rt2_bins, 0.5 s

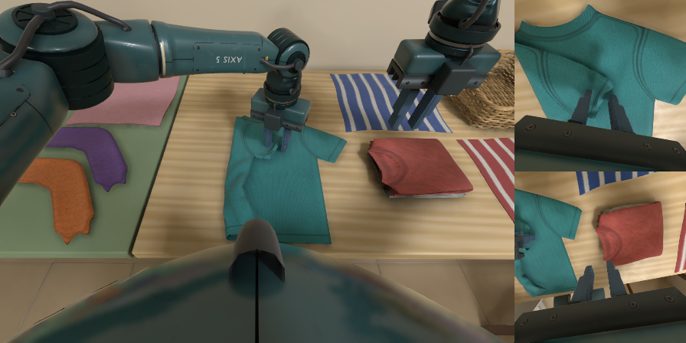R 421 -248 160, -1 0 -100, 0 -100 0, 23. L 502 -45 23, -1 1 -100, -41 -91 -1, 30. Base. Head 0 52. Camera 105 0 425, 62 0 -79, 0 -100 0

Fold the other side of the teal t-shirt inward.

0 128 128 128 128 128 128 201 122 115 128 128 128 128 186 128 128 128 128 128
